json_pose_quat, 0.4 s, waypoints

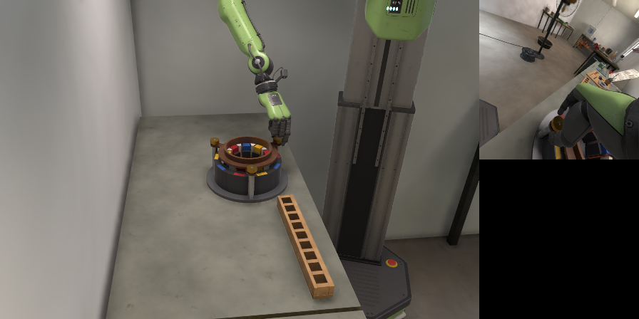R 267 -294 110, 0 0 -100, 79 62 0, 23, tips 15 21 124, 15 73 125, 7 43 74, -10 40 66. Base. Camera 1453 -149 725, -84 -19 -50, -23 97 2
{"arm": {"position": [0.267, -0.294, 0.110], "rotation": [0.000, -0.437, -0.899, 0.000], "gripper": 0.023, "thumb": [0.015, 0.021, 0.124], "index": [0.015, 0.073, 0.125], "middle": [0.007, 0.043, 0.074], "ring": [-0.010, 0.040, 0.066]}, "base": [0.000, 0.000, 0.000]}

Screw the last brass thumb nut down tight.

{"arm": {"position": [0.267, -0.296, 0.109], "gripper": 0.016, "thumb": [0.015, 0.025, 0.124], "index": [0.015, 0.069, 0.125]}}
